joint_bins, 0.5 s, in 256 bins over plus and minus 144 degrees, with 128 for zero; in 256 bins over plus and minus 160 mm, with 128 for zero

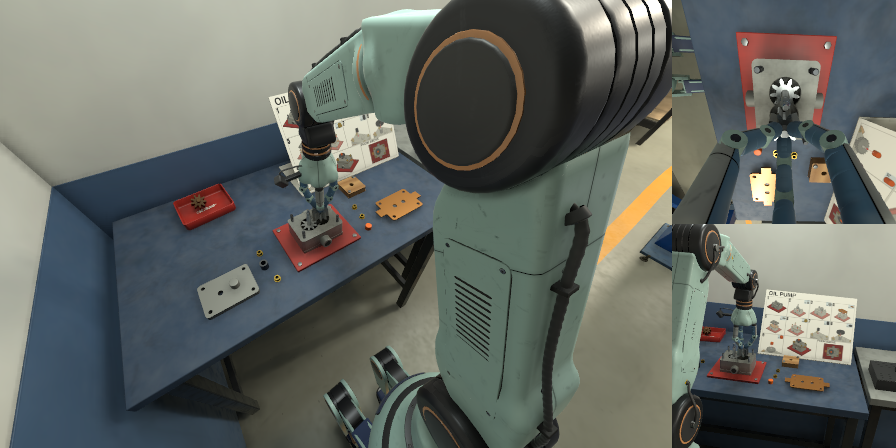R joints 6 8 99 2 62 22, 441 -41 116, 0 1 -100, 88 -47 0, 6, tips 0 -11 147, 11 6 147, -9 5 146. Torso joints 157. Camera 47 168 554, 55 -36 -76, -55 -84 0

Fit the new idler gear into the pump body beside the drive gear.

128 128 129 129 127 127 0 128 128 128 128 128 128 128 128 128 128
